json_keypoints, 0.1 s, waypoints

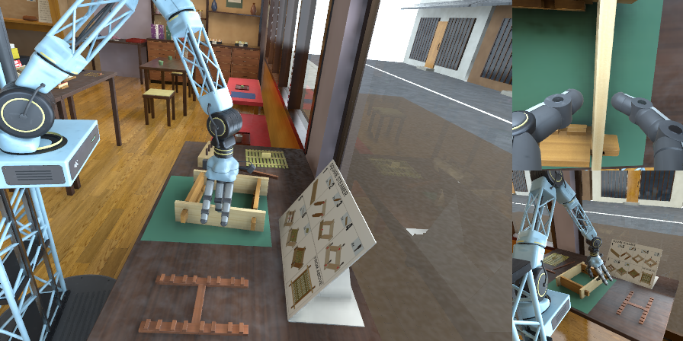R 599 -72 97, 0 0 -100, -29 -96 0, 32, tips 0 -29 176, 30 122 159, 0 26 178, -30 125 157. Camera 479 -937 663, 23 86 -45, 97 -21 9
{"arm": {"points": [598.9, -72.2, 217.3, 606.6, -47.5, 97.3, 591.4, -97.2, 97.3], "thumb": [0.0, -29.0, 175.7], "index": [30.3, 122.2, 159.2], "middle": [0.0, 26.3, 177.8], "ring": [-30.3, 124.9, 156.8]}}

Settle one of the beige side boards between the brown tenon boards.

{"arm": {"points": [599.1, -70.1, 175.3, 607.0, -45.5, 55.3, 591.8, -95.2, 55.3], "thumb": [0.0, -29.1, 175.6], "index": [30.3, 125.5, 156.0], "middle": [0.0, 26.3, 177.7], "ring": [-30.3, 125.2, 156.7]}}
